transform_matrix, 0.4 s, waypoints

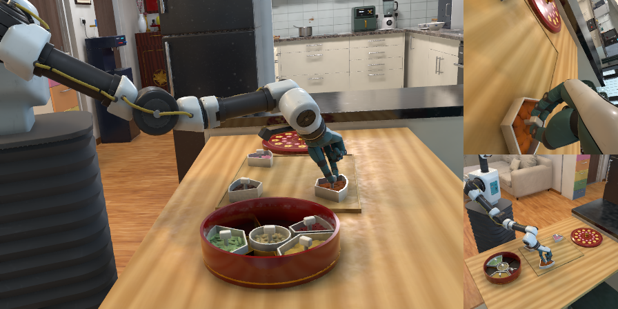R 705 -213 823, 28 -20 -94, 57 82 0, 11, tips 15 32 124, 24 56 126, 6 60 125, -10 40 66, -22 39 60. Base. Camera 182 -1172 1215, 26 92 -28, 95 -30 -8
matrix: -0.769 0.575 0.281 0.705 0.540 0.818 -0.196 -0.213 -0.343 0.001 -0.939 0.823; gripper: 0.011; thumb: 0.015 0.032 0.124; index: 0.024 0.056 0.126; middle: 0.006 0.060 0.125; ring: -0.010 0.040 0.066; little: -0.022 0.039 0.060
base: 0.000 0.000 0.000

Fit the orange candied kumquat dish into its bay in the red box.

matrix: -0.768 0.578 0.276 0.705 0.543 0.816 -0.196 -0.213 -0.339 0.000 -0.941 0.831; gripper: 0.000; thumb: 0.016 0.049 0.119; index: 0.023 0.050 0.123; middle: 0.006 0.052 0.122; ring: -0.010 0.040 0.061; little: -0.020 0.039 0.055
